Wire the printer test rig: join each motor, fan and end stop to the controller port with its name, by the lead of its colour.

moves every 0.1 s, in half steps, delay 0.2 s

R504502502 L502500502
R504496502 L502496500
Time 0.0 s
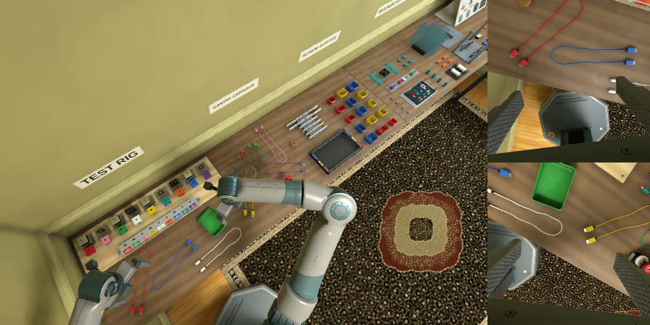C566 R484755310500600500551500586128e570688299 L396754240500600500551500586128e388702160

R504482500e483462493 L504482500e488486481
R504464500e485444493 L504464500e488468481
R504448500e485430493 L504446502e490452481
R504442500e483426491 L504440500e492448481
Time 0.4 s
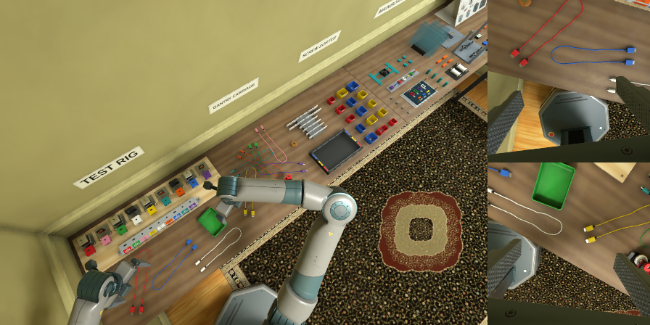C566 R484752310500600500551500586128e570685299 L395751240500600500551500586128e388699160

R504446502e483428491 L502446502e490452481
R504452502e483430491 L502450502e488454481
R504462502e484434495 L502460502e486460479
R504476502e484446497 Le484470479
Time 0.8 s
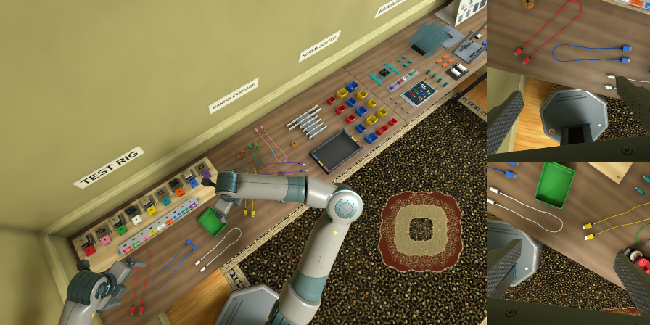C566 R484743310500600500551500586128e570678299 L396742240500600500551500586128e389692161

hold
hold
L502500502
hold
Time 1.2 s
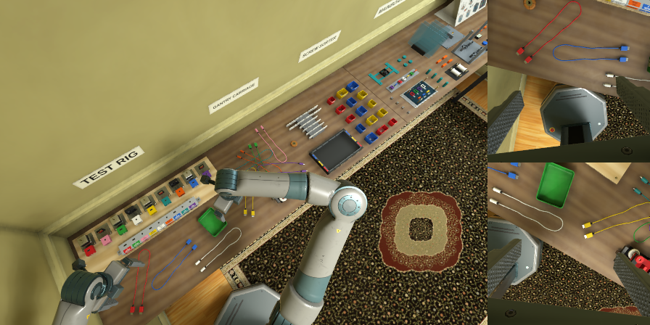C566 R484739310500600500551500586128e570671300 L396738240500600500551500586128e388685160

hold
hold
B500496496
B500486489
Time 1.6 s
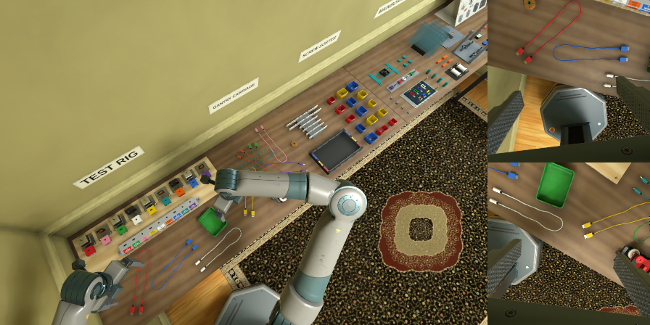C566 R484739310500600500551500586128e570671300 L395738240500600500551500586128e388685160

B501475479
B501464470
B501455462
B500448457
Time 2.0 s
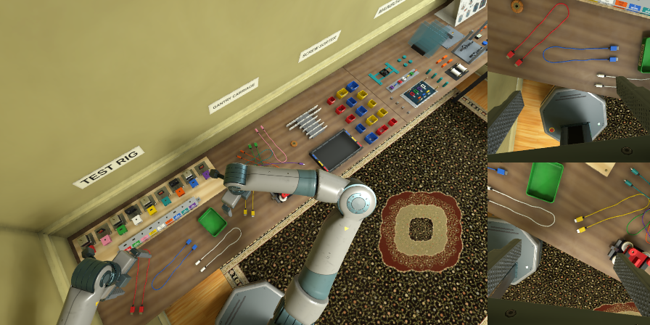C566 R497738320501600500556500583128e584672305 L405738256501600501556499583128e394685177

B500443452
B499440449
B499438450
B500439452
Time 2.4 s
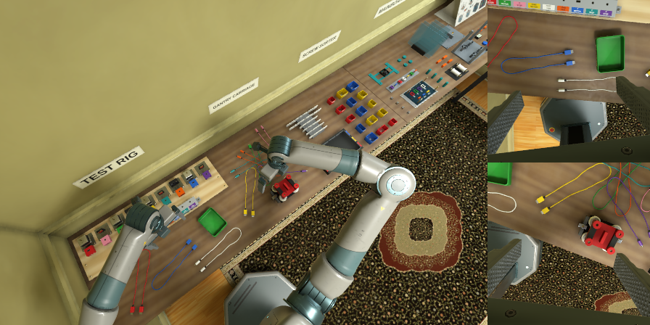C566 R535739344500600499567500574128e618671314 L434738294500600500568500574128e410685215

B500445453
B498449455
B499458463
B501468472
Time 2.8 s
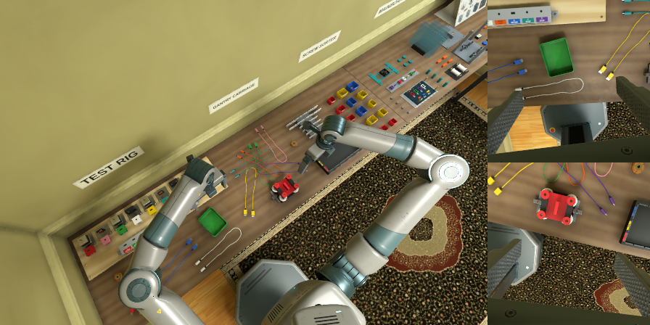C566 R578739359499600500577501564128e651669319 L471737324499600500577501563128e431685248

B502479481
B501490490
hold
hold
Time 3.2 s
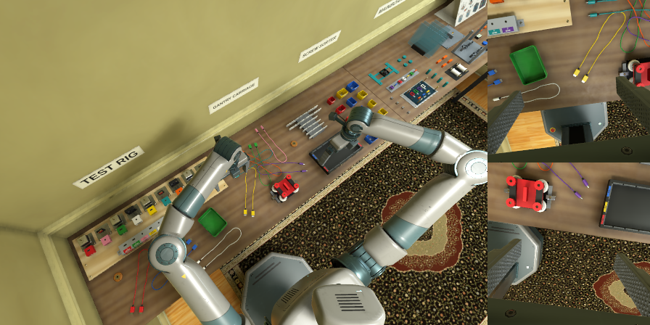C566 R593739365500600499581500559128e665668320 L485738337500600500581500558128e442686263

hold
hold
hold
hold
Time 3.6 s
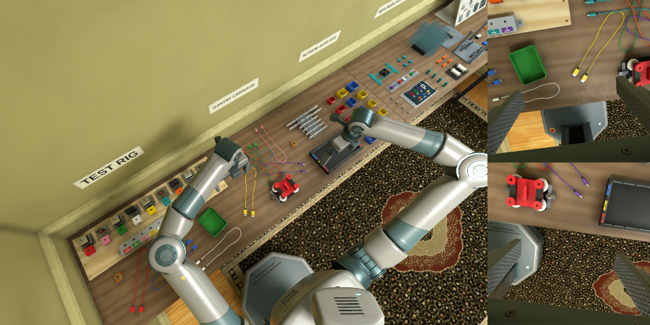C566 R593738364500600500581500559128e666669320 L484738336500600500581500558128e442686263

hold
hold
hold
hold
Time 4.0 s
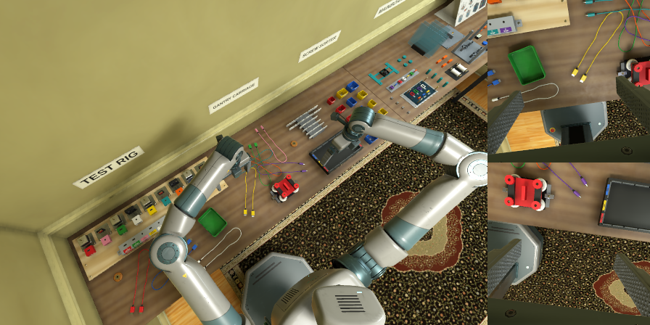C566 R593739365500600500581500559128e666669320 L484738336500600500581500558128e442686263

hold
L498502496500498500489
L491512487504492496500
L478526476507482493471
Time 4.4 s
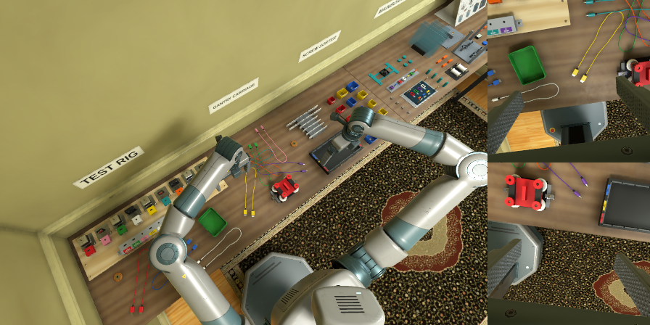C566 R593739365500600500581500559128e666669320 L484738336500600500581500559117e442686263

L459548461513468487500
L442568447516454481467
L429582436518444475500
L425590432518440471476
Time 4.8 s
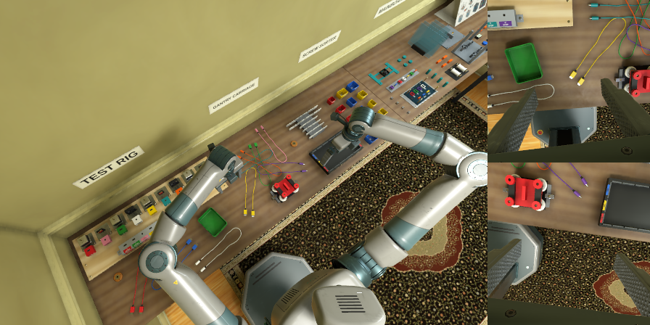C566 R593739365500600500581500559128e666669320 L478745331506600507569491571058e430690253

L426590430517438467500e393574365
L426592430515438465497
L424592429511440463500
L424594429509442461500
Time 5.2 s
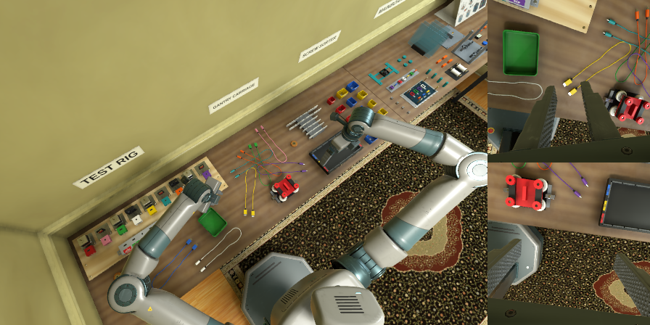C566 R593739364500600500581500559128e666669320 L466759321517596521539474588031e414700236

L424592429508442456500
L424592429506444454500e462584346
L424592429504446454500
L426592430504446452500
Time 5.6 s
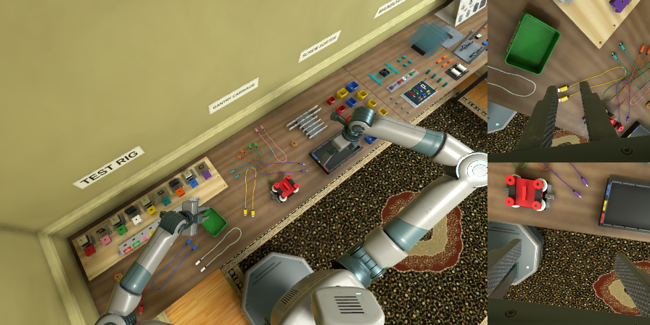C566 R593739364500600500581500559128e666669320 L451778307532587537492463593031e399721202

L426592430500448450500
L425592432500450448500
L423592431498454448500
L423594433496456446500
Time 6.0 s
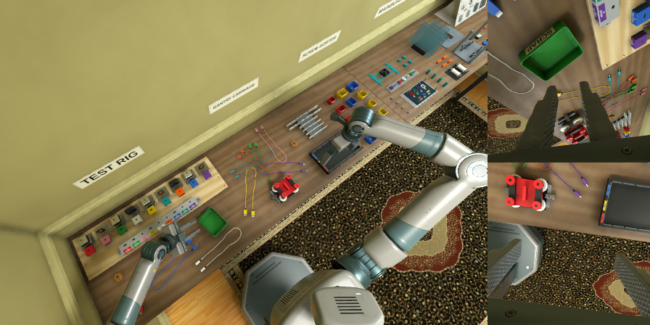C566 R593738364500600500581500559128e666670320 L437794295543575550452472583031e398734177

L431592438496462450500
L442590449496468455500
L461588463496478470500
L478582478497488482500e506532500
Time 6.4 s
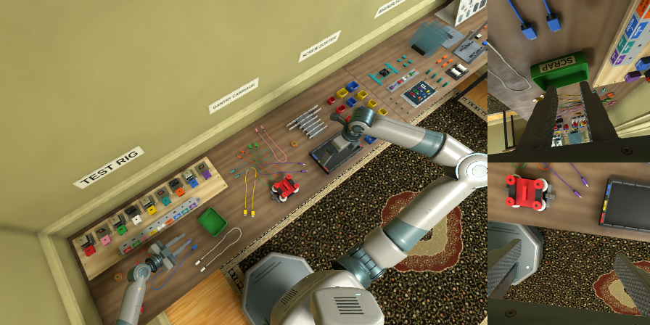C566 R593738364500600500581500559128e666670320 L425811283551561560428493569031e402744162

L491564491e501520512
L498546498e501514510
L502526498
hold
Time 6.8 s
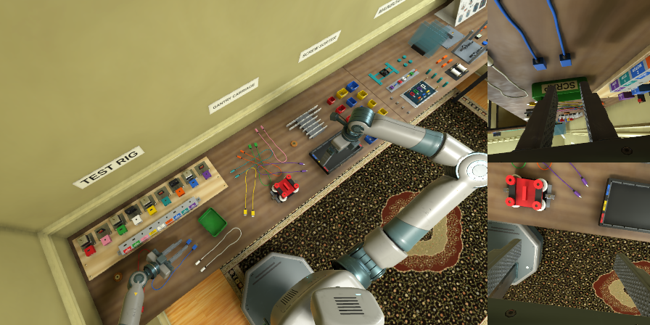C566 R593739364500600500581500559128e666669320 L421823281553557563424500565031e403749163

hold
hold
L500500500500498500500
hold
hold
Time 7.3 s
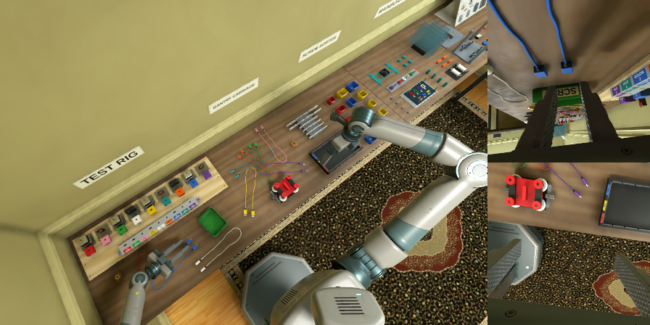C566 R593739364500600500581500559128e666669320 L422824281553557563424500565031e403750163

L506508502
L509518507
L513530511
L513538515
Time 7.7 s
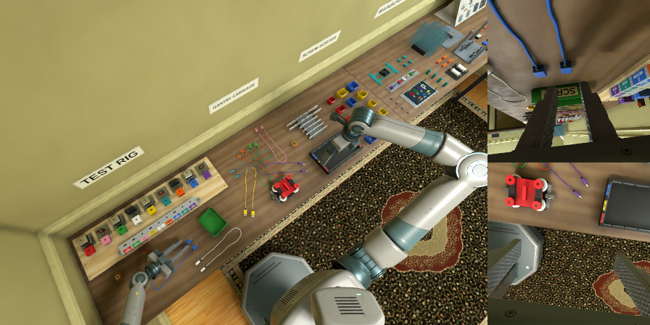C566 R593739364500600500581500559128e666669320 L422825281552557563423500564031e403751164

L513538513
L511532511
L507522507
L506514504
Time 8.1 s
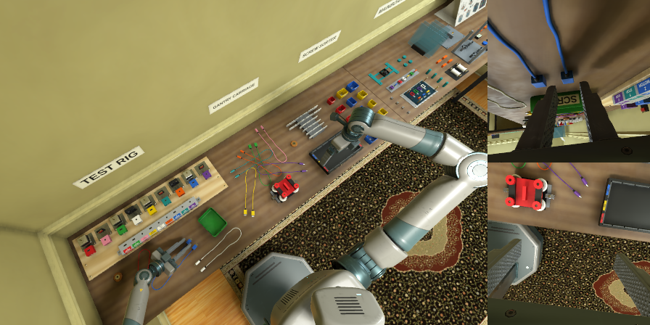C566 R593739364500600500581500559128e666669320 L424831284553557563423500564031e403754167

hold
L500504498500500500469
L500502498
hold
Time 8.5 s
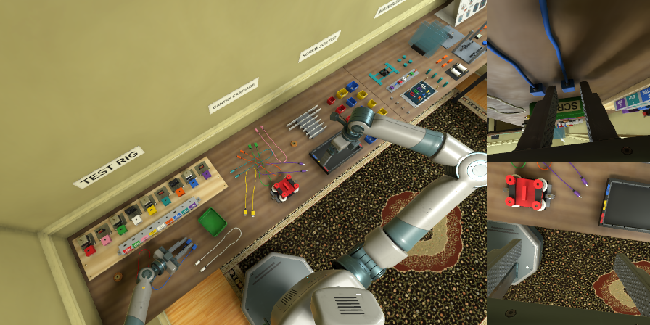C566 R593739364500600500581500559128e666669320 L425833285552557563423500564031e403756168

hold
L502498500
L502490500
L500476498500500502500
L498454500502502506500
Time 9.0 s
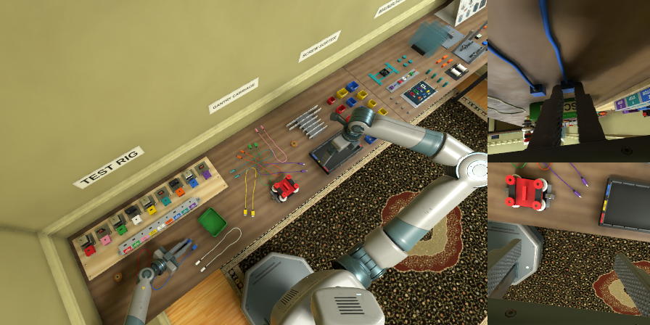C566 R593739364500600500581500559128e666669320 L425833285553557563423500564016e403755168

L498438504505506512500
L493430513509514531500
L488432521514522549500e490446501
L483436531517530568500e487438517
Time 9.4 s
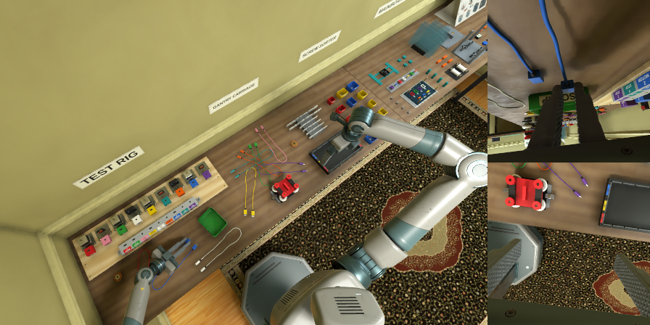C566 R593739364500600500581500559128e666669320 L424825285551559563425495566016e402750166

L481440537518536578500e488444523
L479442540515542584500e487448531
L476446542511546585500
L472456546507548585500
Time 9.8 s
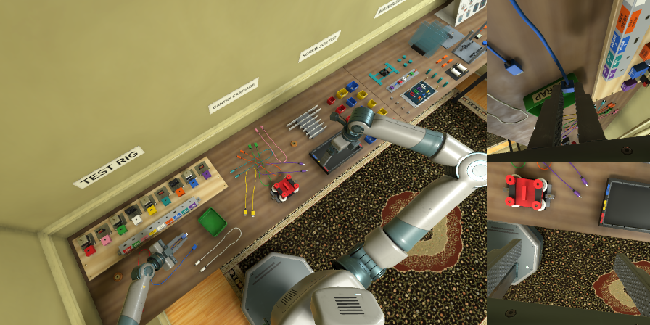C566 R593739364500600500581500559128e666669320 L422814290538569561443465574016e400742168

L470468550505550585500
L465484555499550584500
L465494561495552584500
L463502563491552582500
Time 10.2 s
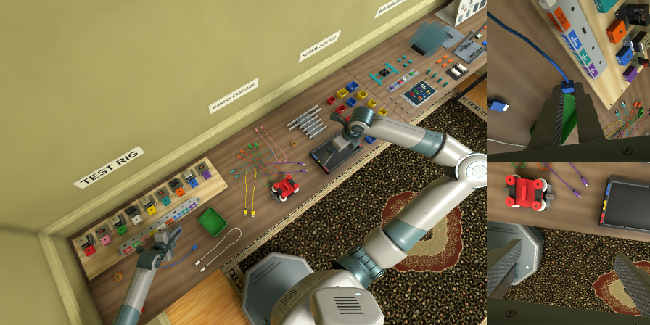C566 R593738364500600500581500559128e666670320 L417806298516580558492443582016e398735176

L463506563487552581500e502472600
L465514559483552579500
L465518559480552577500
L470530550478544566500
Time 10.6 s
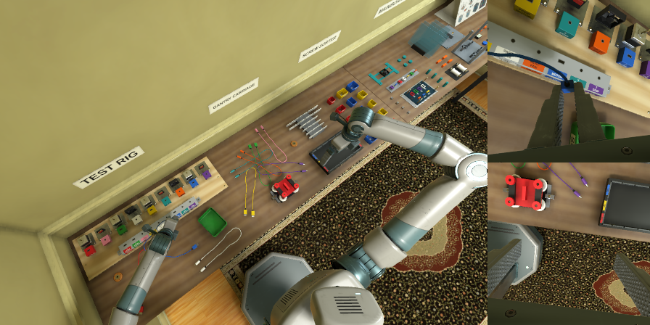C566 R593739364500600500581500559128e666669320 L410806311488585552552461576016e398730197

L477540540480534553500
L486554523487522533500
L493562509493512517500
L498556500
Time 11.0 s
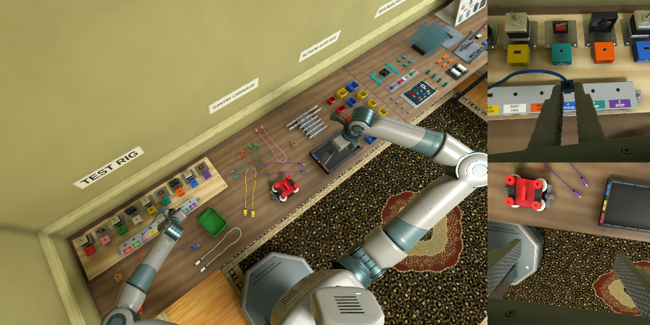C566 R593739365500600500581500559128e666669320 L404811320469583547579495561016e401730213

L498542498
L500522498
L502510498
hold
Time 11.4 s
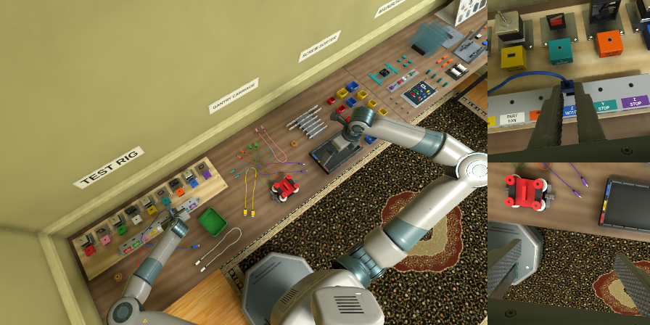C566 R593739364500600500581500559128e666669320 L404820321466582546581501559016e401735215

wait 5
L500502496
hold
hold
L500506494502500502500
L502510494
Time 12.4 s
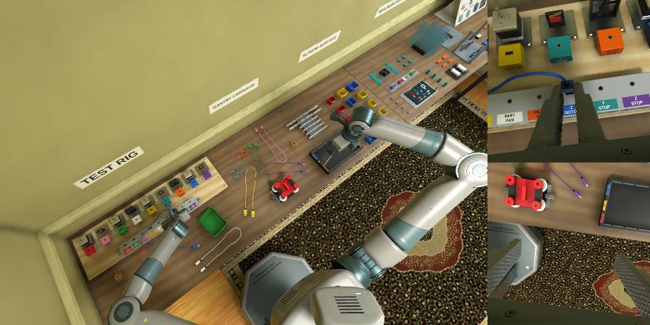C566 R593739364500600500581500559128e666669320 L404821321466582546581500559016e401735215

L502516494500500504500
L502520494
L502524496
L502528494
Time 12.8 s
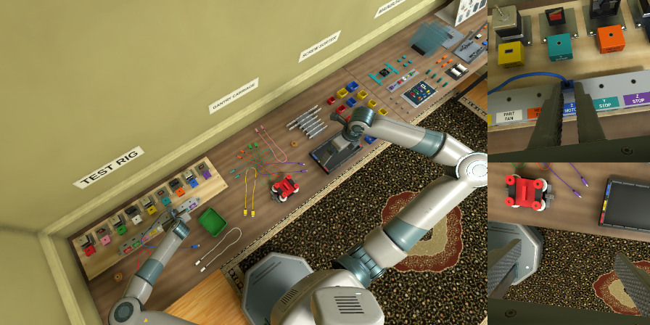C566 R593739364500600500581500559128e666669320 L404823320465582546581501559016e402737215

L503532492
L503536492
L503534492
hold
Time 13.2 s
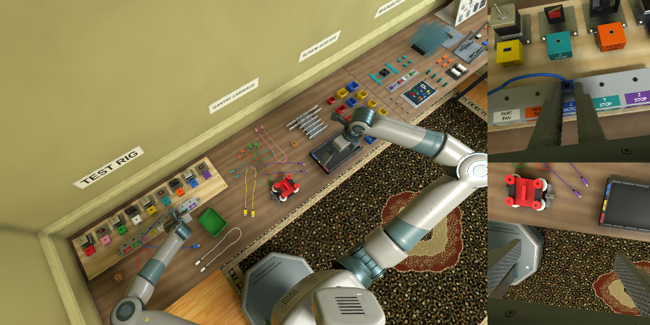C566 R593739364500600500581500559128e666669320 L404824320463580548581502559016e402739215

hold
hold
L501516492
L500506494
L500502494
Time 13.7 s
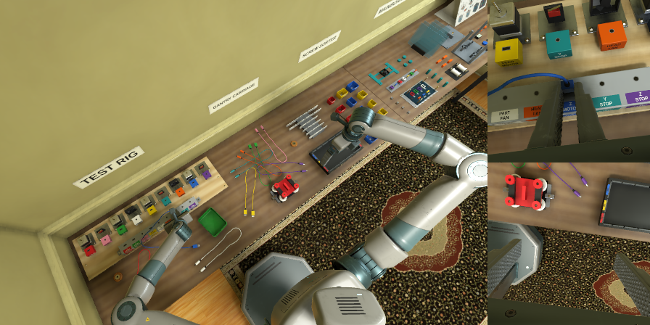C566 R593739364500600500581500559128e666669320 L404825320463580548581502559016e402739215

L500500496496498496512
L500500494498498498500
Le501486508
hold
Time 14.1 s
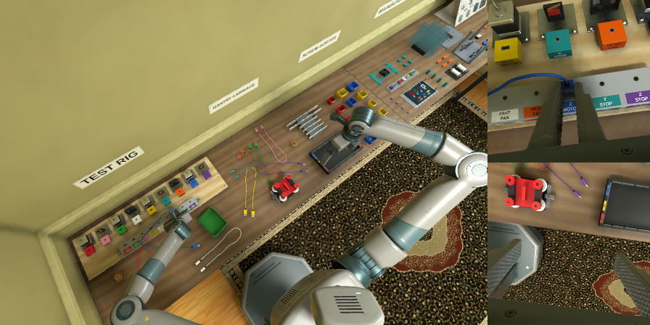C566 R593739365500600500581500559128e666669320 L404825320465582546581502559028e402738215

L502498498
L502494496
L507484493
L509468485
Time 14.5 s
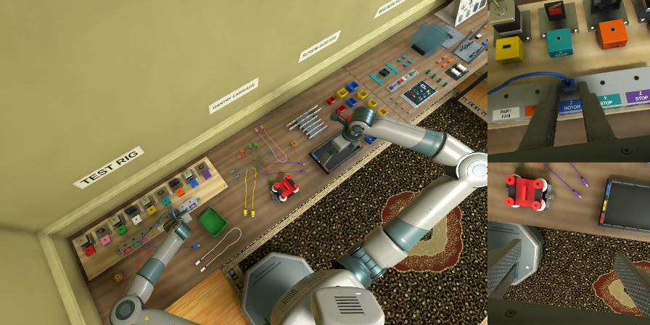C566 R593739365500600500581500559128e666669320 L404825320465582546581502559028e402736215

L516450477
L518430473500498498500
L521420470502496494500
L521422464507486483500
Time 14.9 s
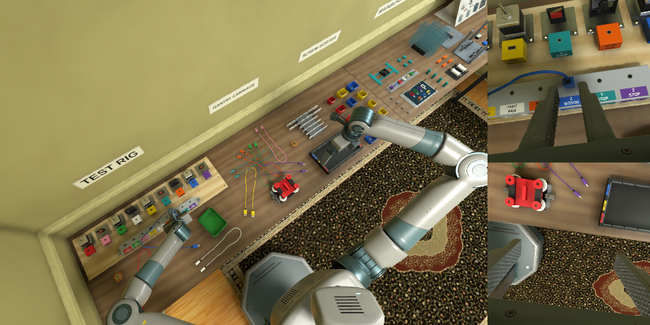C566 R593739364500600500581500559128e666669320 L407817317465582546580501559028e401732212

L524432456513474469503
L526450448516460451500
L529462444517452439500
L531476442516446431500
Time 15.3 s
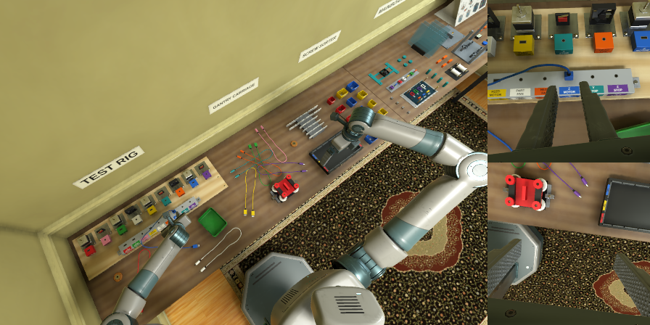C566 R593739365500600500581500559128e666669320 L410805311470583547573488567031e399728205

L531486440514444429500e499508418
L531498440510442429500e499508420
L531508440506442428500
L533516441502442428500
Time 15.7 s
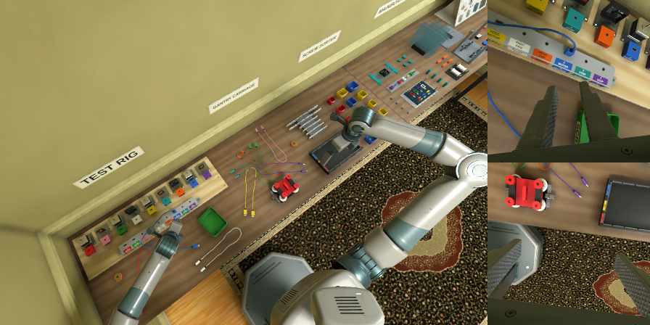C566 R593739364500600500581500559128e666669320 L416800299493587549529455585031e398729186

L531520440498442430500
L531524440494442429500
L531528440492444429500
L533534441488444427500
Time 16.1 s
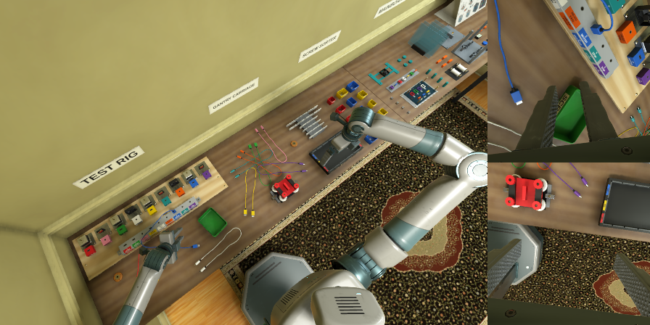C566 R593739364500600500581500559128e666669320 L422803289514586549476455586031e399733172

L531540442484446428500
L529546446481452434500
L524552454483460444500
L517562467487474461500
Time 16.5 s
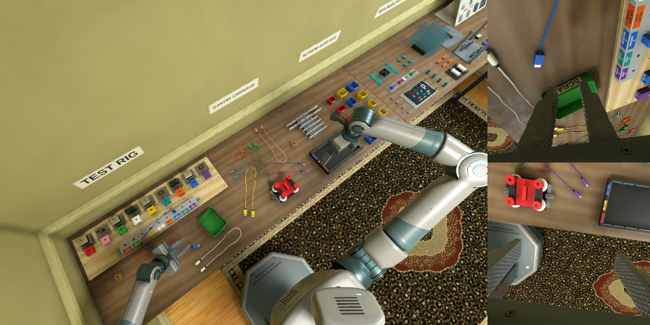C566 R593739364500600500581500559128e666669320 L427810279534580550434482573031e401737162

L512566481492484477500
L507560491e499516508
L504544494e497506512
L502526498500500500500
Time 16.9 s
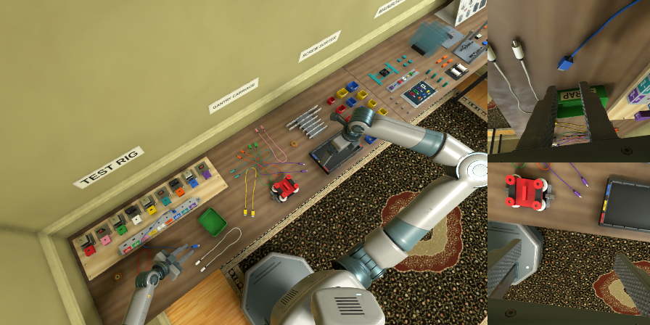C566 R593739364500600500581500559128e666669320 L430821274542576550423500564031e402741161

hold
hold
hold
hold
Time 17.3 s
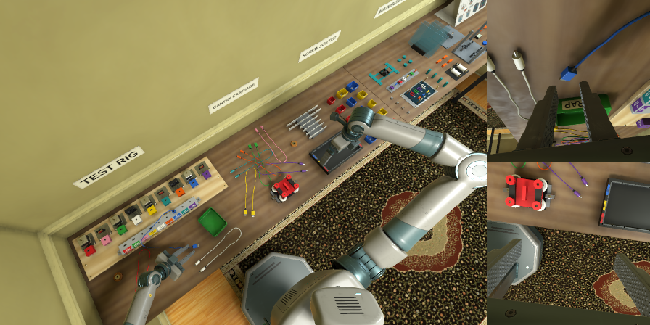C566 R593739364500600500581500559128e666669320 L430824274542576550423500564031e402741162

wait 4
L502486500500508498500
L502470502500516498500
L500450506500532494500
L499440508501544492500
L499448510503554486500
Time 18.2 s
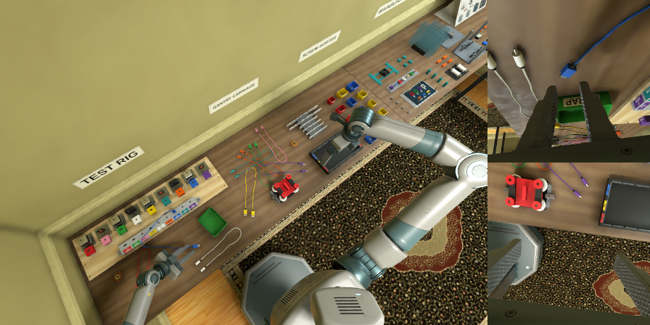C566 R593739364500600500581500559128e666669320 L430821274546575547427501569031e401741164

L499470510507558483500
L499500508512558479500
L499524508514556477500
L502544506514546479500
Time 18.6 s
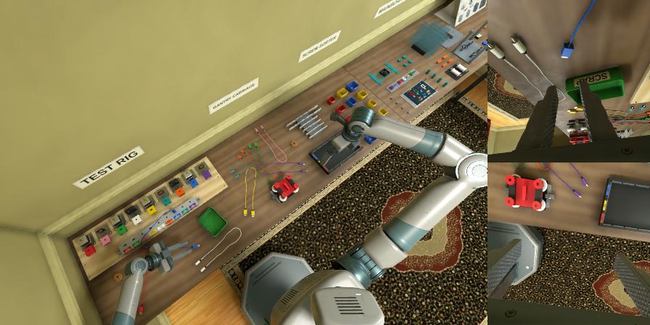C566 R593739364500600500581500559128e666669320 L429813276562571533449504586031e399742173

L502554506511534483500
L502552502509520489500
L502540500504510494500
L502524498
